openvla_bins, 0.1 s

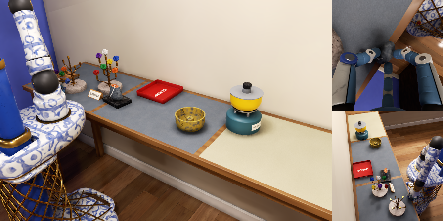R -614 -65 1691, 10 82 57, -59 51 -63, 26, tips 0 -24 146, 17 11 145, -16 11 144. Base. Camera 1631, -3 -87 -50

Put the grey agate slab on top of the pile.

128 128 128 130 129 127 40 128 130 127 124 127 127 131 127 126 128 128 128
